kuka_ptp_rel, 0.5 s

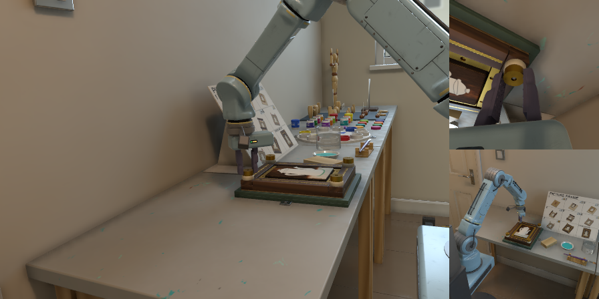R joints 17 35 5 100 -18 52 26, 566 -120 67, 1 0 -100, 76 65 0, 25. Torso joints 397. Base. Camera 203 691 304, 44 -87 -20, -90 -43 -7

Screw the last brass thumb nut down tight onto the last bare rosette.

PTP_REL {A1 -10.11, A2 1.09, A3 -16.88, A4 -0.93, A5 14.08, A6 0.94, A7 47.15}
GRIP(0.2)
